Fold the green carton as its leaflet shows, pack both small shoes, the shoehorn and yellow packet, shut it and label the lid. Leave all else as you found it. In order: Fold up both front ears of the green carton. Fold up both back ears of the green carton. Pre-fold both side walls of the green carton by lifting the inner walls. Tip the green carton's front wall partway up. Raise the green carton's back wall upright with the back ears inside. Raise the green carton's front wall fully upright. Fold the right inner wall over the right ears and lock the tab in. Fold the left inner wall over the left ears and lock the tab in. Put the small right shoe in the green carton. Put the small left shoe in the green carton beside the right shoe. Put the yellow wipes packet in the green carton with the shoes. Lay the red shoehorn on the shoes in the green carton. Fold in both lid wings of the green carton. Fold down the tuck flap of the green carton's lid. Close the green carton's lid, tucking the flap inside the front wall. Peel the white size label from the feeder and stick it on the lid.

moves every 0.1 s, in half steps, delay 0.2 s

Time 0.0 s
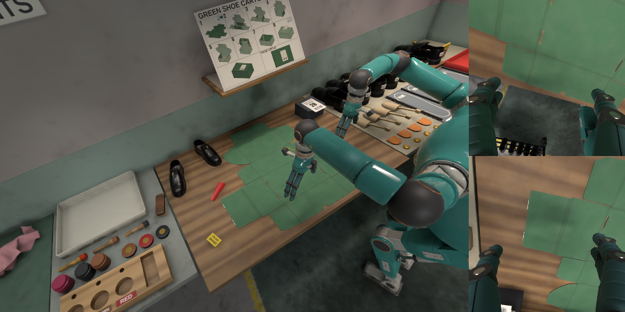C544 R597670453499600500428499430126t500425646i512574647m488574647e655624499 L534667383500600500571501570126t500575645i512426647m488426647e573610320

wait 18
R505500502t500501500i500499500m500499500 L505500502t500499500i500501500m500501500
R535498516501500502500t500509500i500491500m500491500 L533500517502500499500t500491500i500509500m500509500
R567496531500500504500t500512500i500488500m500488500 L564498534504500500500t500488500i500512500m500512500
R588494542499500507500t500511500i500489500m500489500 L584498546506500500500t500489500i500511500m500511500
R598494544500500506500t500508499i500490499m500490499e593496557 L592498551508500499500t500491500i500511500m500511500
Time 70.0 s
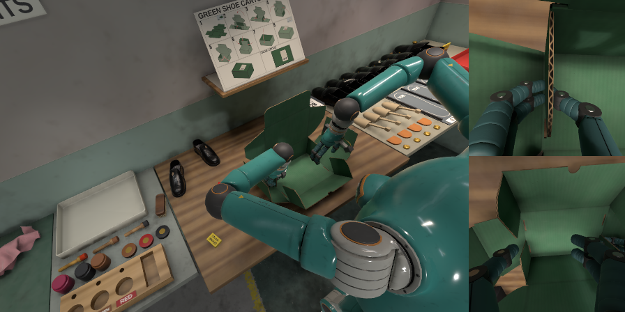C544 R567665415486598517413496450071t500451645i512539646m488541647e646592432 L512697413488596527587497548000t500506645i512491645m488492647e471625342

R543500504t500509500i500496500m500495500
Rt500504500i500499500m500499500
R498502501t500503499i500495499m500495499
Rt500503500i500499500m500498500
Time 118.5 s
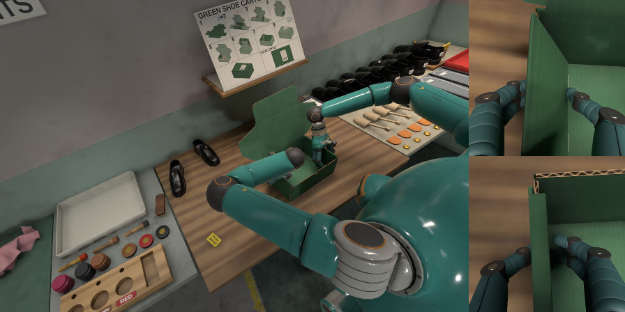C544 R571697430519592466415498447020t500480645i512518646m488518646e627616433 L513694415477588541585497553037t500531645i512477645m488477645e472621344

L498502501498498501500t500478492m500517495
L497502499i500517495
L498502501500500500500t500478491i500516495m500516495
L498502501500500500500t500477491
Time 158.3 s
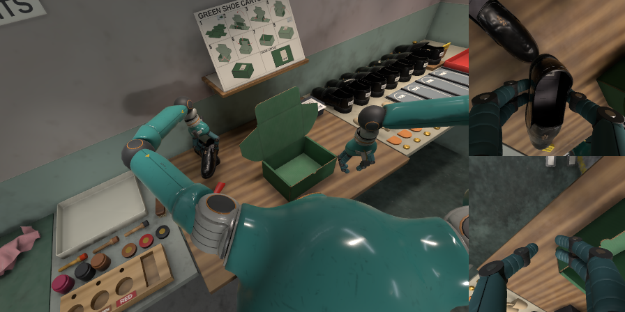C544 R580663394502599511401500514024t500479645i512520647m488520646e643587352 L447666439524597497596476487044t500530644i512471646m488469646e408602369

L548464411497506499500
L553466413498506501500
L556468416498508501500
L563470422497510499500
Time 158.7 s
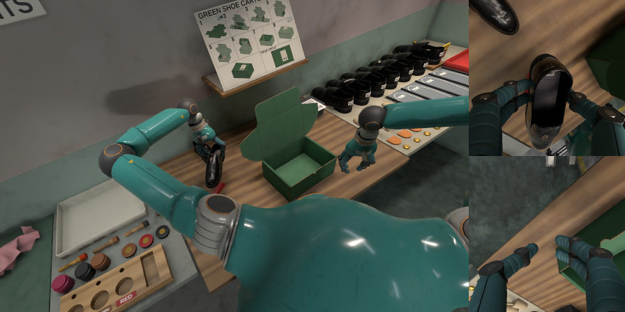C544 R580663394502599510401500514024t500479645i512520647m488520646e643587352 L457659420524597496596476484044t500530644i512471646m488469646e403596359

L573474431497510499500
L584482446497512499500
L594490461499514498500e529508549
L600498485500516500500e547514572
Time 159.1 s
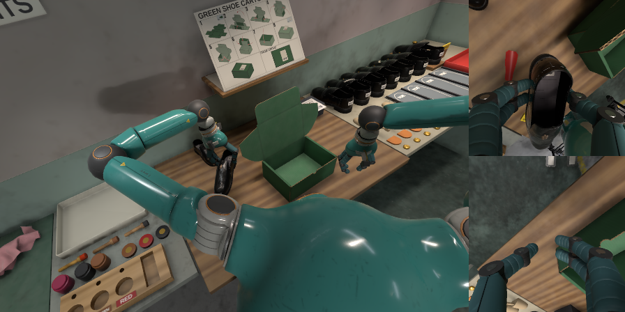C544 R580663393502599511401500514024t500479645i512520647m488520646e643587352 L472653404523597494594476477044t500530644i512471646m488469646e403594359

L602504506500518500500e564524586
L602510523497518499500e576530590
L598514533497518499500e582528583
L598514540499520498500e589526574
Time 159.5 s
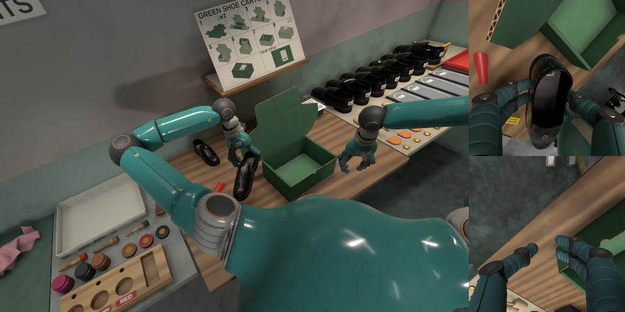C544 R580663394502599511401500514024t500479645i512520647m488520646e643587352 L494653402522597491591476466044t500530644i512471646m488469646e416598376

L597514540502522499500e594524565
L598512540502522499500i500518495m500521493e597520557
L598514538500524500500e601518551
L599508535500526500500
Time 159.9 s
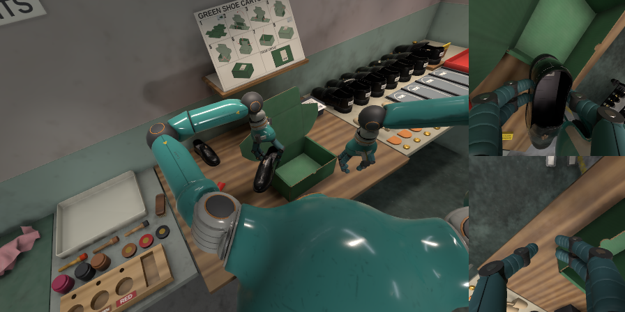C544 R580663394502599511401500514024t500479645i512520647m488520646e643587352 L515656410521597488584476452044t500530644i512471646m488469646e436604391

L602502532501526497500
L603500525501526497500
L602500521500528500500
L591498517500526500500
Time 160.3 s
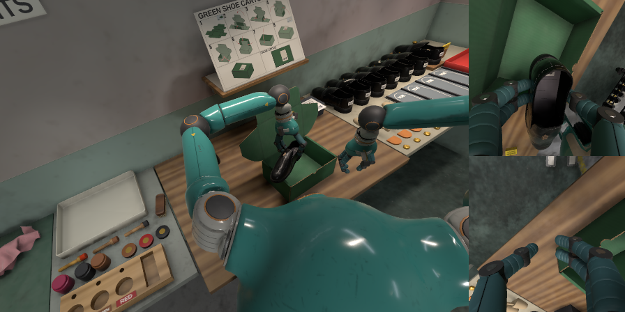C544 R580663394502599511401500514024t500479645i512520647m488520646e643587352 L537658418519597484573475437044t500530644i512471646m488469646e460606398

L572498512500520500500
L539498506502510499500
L512498502502504499500
hold
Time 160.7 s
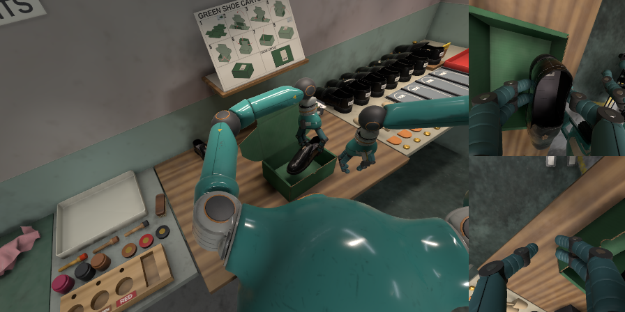C544 R581663394502599511401500514024t500479645i512520647m488520646e643588352 L554658420515597480562475425044t500530644i512471646m488469646e479607399

L498498501
hold
hold
hold
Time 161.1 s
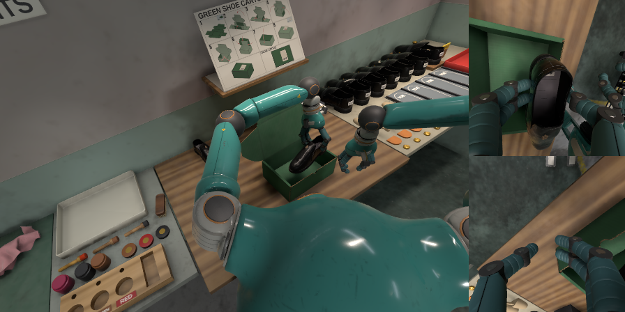C544 R581663394502599511401500514024t500479645i512520647m488520646e643588352 L555658421515597481561476425043t500530644i512471646m488469646e479607399

L499498503
hold
hold
hold
L495526509
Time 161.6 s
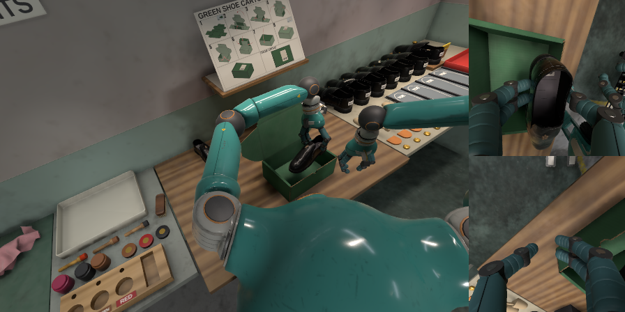C544 R580663394502599511401500514024t500479645i512520647m488520646e643588352 L554658421515597481561475425043t500530644i512471646m488469646e479606399

L491556519
L491574519
L494574511500498500500
L498574505
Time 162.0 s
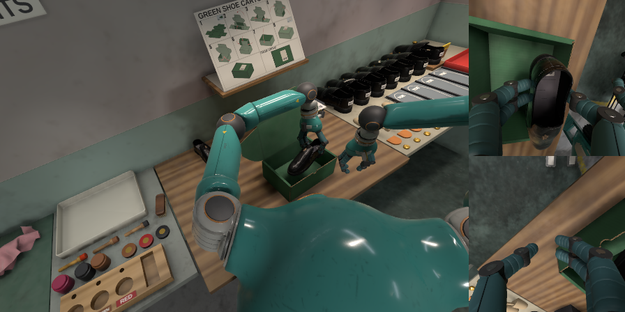C544 R580663394502599510401500514024t500479645i512520647m488520646e643588352 L553668424515597481561475425043t500530644i512471646m488469646e479612399

L499574503
L500574500
L499572498
L500558500
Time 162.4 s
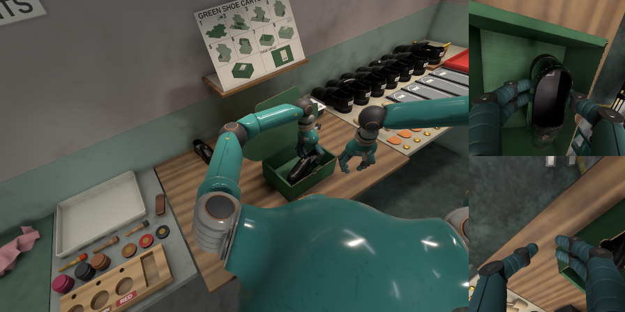C544 R580663394502599511401500514024t500479645i512520647m488520646e643588352 L553684425515597481562475425043t500530644i512471646m488469646e479620398

L500542500
L502522499
hold
hold
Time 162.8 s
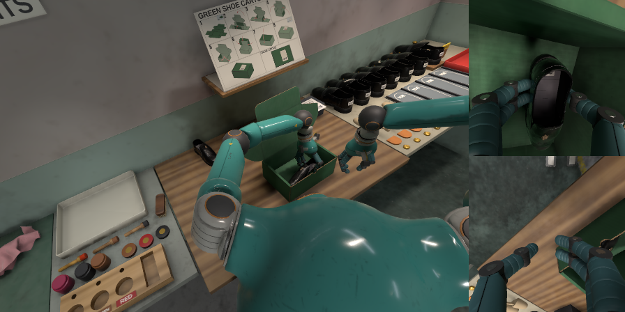C544 R580663394502599511401500514024t500479645i512520647m488520646e643588352 L553694424515597481562475425043t500530645i512471646m488469646e481626397

hold
L500500500t500489498i500509498m500511497
Lt500499500i500500501m500500501
Lt500501500i500498500m500498500
Lt500502500i500497500m500497500
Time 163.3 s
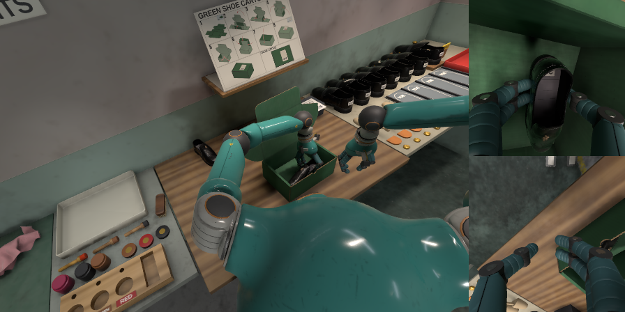C544 R580663394502599511401500514024t500479645i512520647m488520646e643588352 L553694425515597481562476425045t500532645i512471646m488469646e481626397

Lt500502499i500497499m500497499
Lm500498500
Lt500501499i500497500
Lm500501500
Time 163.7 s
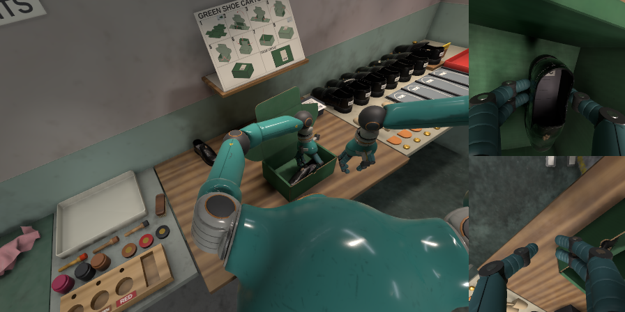C544 R580663394502599511401500514024t500479645i512520647m488520646e643588352 L553694425515597481562476425052t500535645i512468646m488465646e481626397

Lm500501500
hold
Lt500499500i500501500
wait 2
R511500489500512494500t500492500i500509500m500509500 L498498501t500508501i500490500m500492500
R521500478499522487500t500483500i500517500m500517500 L495498504t500511501i500487500m500489500
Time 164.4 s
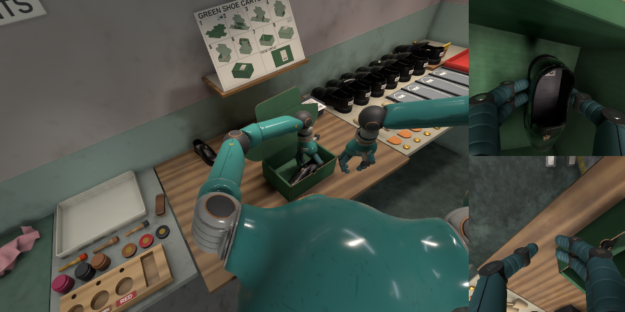C544 R580663394502599511401500514024t500479645i512520647m488520646e643588352 L553694425515597481562476425054t500536644i512466646m488465646e481626397

R525500472500526485500t500477500i500523500m500523500 L493496505t500511501m500489501
R527500472500528485500t500483500 L493496505t500505500i500495500m500495500
R529502471499530483500 L495492504t500501500m500499500
R528502473499530483500 L497486503t500499500
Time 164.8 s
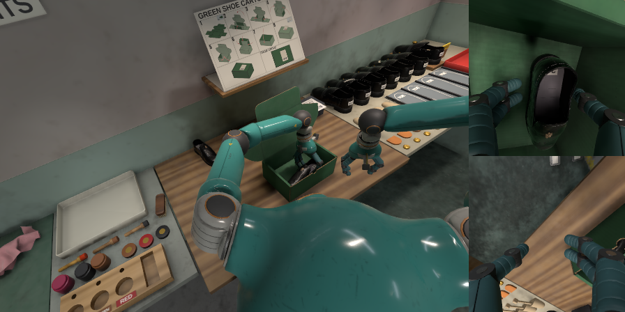C544 R586663388513599509406510532064t500458646i512539647m488540647e643586351 L551693425515597481562476425076t500547646i512454646m488455647e480625397

R527500472499528483500 L497470503
R527500472499528483500 L496452506
R527502472500530485500 L495436509
R528502473500530485500e494488500 L491426510
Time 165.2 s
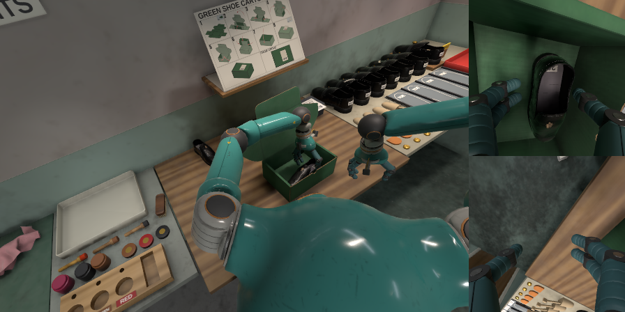C544 R592664382527596505417521551071t500455646i512543647m488544646e642584352 L551687426516597481562476425074t500546646i512455646m488455646e479622398

R526500474498526486500e492488501 L487414512
R519500479499522487500e494494502 L481410508503500501500
R512502487499514492500e497502503 L469440478511500506500
L463470446519498509500
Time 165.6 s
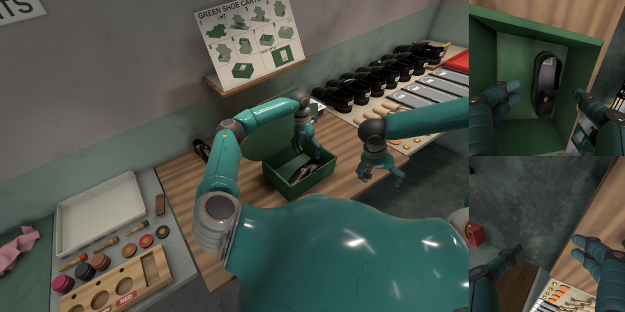C544 R598664377537593498431529567071t500455646i512544647m488544646e641583352 L548669428515597482562476425074t500546646i512455646m488455646e476612399

L455490423522498512500
L452490414525500514500
L454492415524500512500
L459494426522500511500
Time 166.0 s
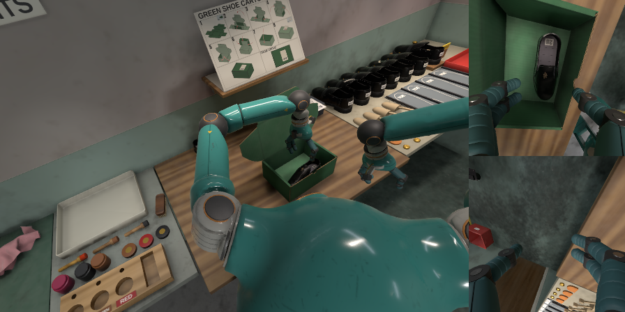C544 R599664376538592497433530568071t500455646i512544647m488544646e641583352 L539665414507600499564494423074t500546646i512455646m488455646e462605398

L471496449514500507500
L488498477506500504500
hold
hold
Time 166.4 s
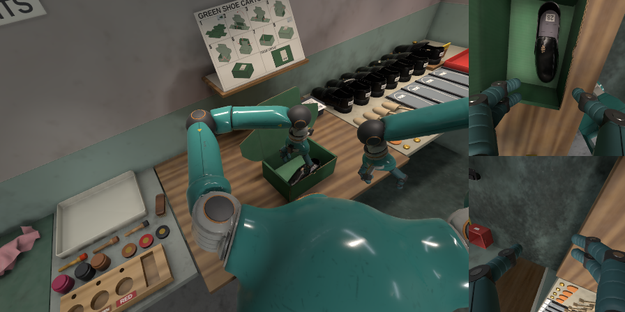C544 R599664376538592497433530568071t500455646i512544647m488544646e641583352 L532664404502599511564507424074t500546646i512455646m488455646e456602397

hold
B500500502
B501501507
B502501514
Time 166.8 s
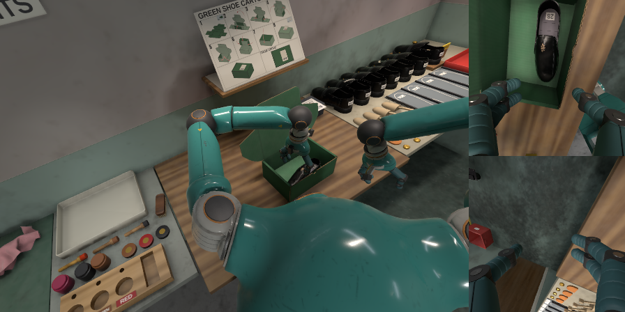C544 R598664376538592497433530568071t500455646i512544647m488544646e641583352 L532664404502599510564507423074t500546646i512455646m488455646e457602397

B502502522
B502503530
B503504537
B504504544
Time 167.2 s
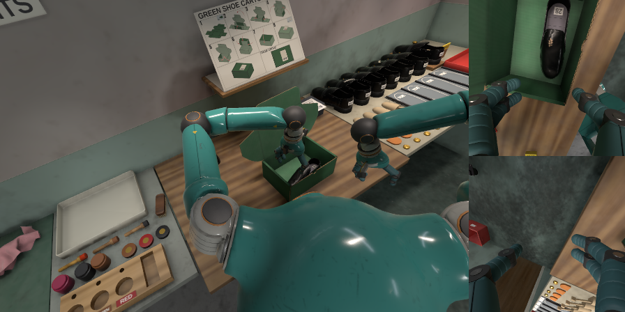C544 R593664381538592499429530563071t500455646i512544647m488544646e637583360 L525664405501599510569507428074t500546646i512455646m488455646e450602394

B504504550
B504505556
B505506561
B505506566
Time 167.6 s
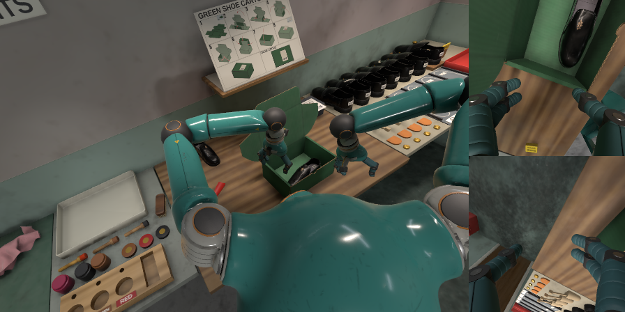C544 R578664392538592505420530552071t500455646i512544647m488544646e625583377 L508664405500599510579507438074t500546646i512455646m488455646e435602383

L498500501 B505507571
B506507576
B506508578
B506508581
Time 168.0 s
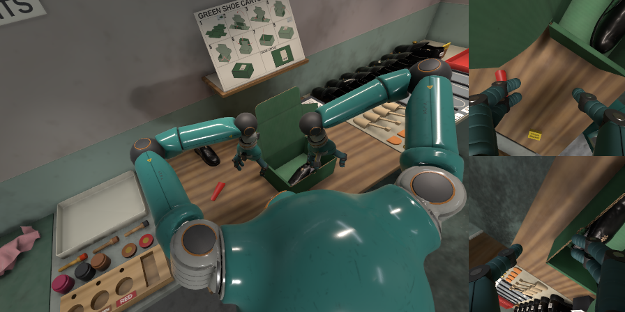C544 R555664403536592513411530534071t500455646i512544647m488544646e603583399 L483664401498599510590507456074t500546646i512455646m488455646e416602364

B506508583
B507508584
B507508584
B506508584
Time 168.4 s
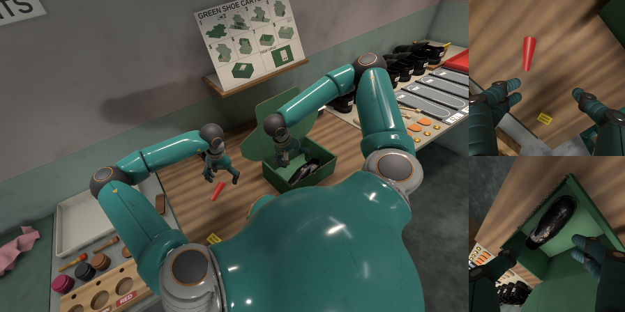C544 R524664409532592521405530511071t500455646i512544647m488544646e572583417 L455664390495599509598506480074t500546646i512455646m488455646e400602338

B506508583
B506508582
B506507580
B506507577
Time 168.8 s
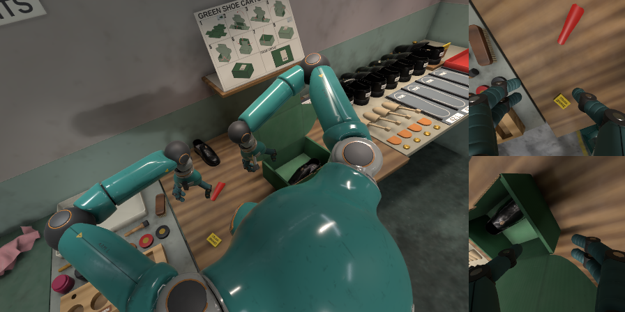C544 R493664408526592529406530488071t500455646i512544647m488544646e538583428 L432664372493599508600506505074t500546646i512455646m488455646e391602308

B506507573
B505506568
B505506563
B505506558
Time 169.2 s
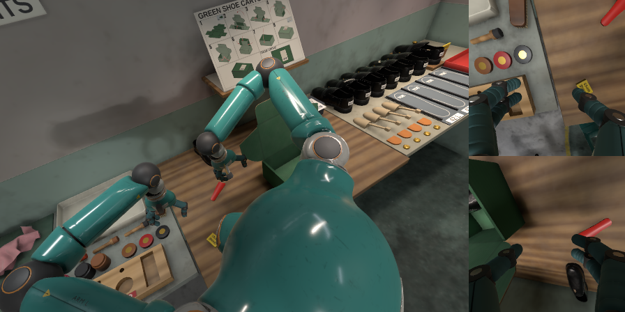C544 R467664401519592534411530467071t500455646i512544647m488544646e506583430 L415664352492599506596506526074t500546646i512455646m488455646e389602280

B504505553
B504504546
B503503540
B503503532
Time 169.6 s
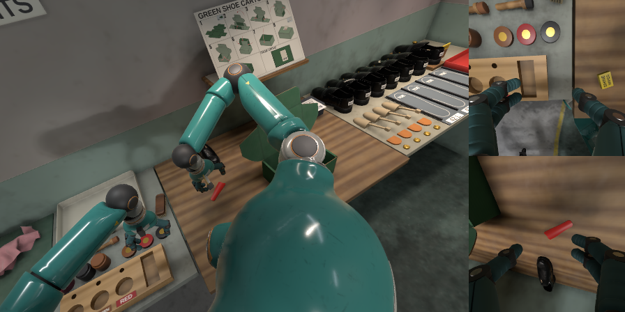C544 R449664392513592536417530453071t500455646i512544647m488544646e483583427 L405664335491599505591506542074t500546646i512455646m488455646e392602260

B502503525
B501502518
B501501510
hold
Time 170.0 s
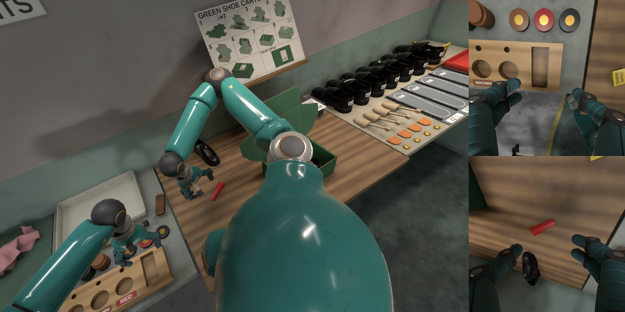C544 R441664386510592537421530446071t500455646i512544647m488544646e472583424 L402664326490599504587506549074t500546646i512455646m488455646e394602251

hold
hold
hold
R493506535
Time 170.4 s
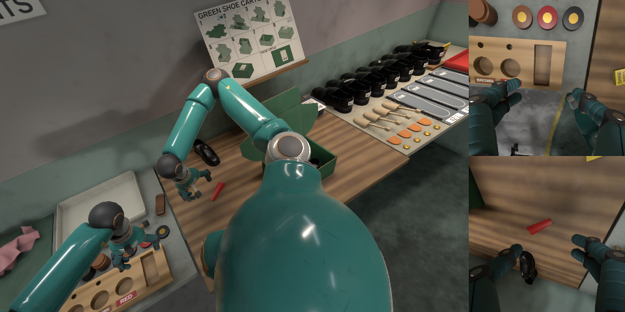C544 R440664386510592537421530446071t500455646i512544647m488544646e471583424 L401664326490599504587506549074t500546646i512455646m488455646e394602250

R485512573
R480516599
R479516606501498502500
R479516606
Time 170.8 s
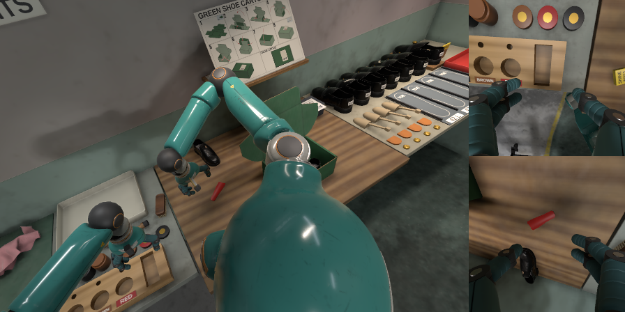C544 R437666399510592537421530446071t500455646i512544647m488544646e479585429 L401664326490599504587507549074t500546646i512455646m488455646e394602250

R478516604e541508520
R477516607e532506515
R478516609500500500500
R477518607
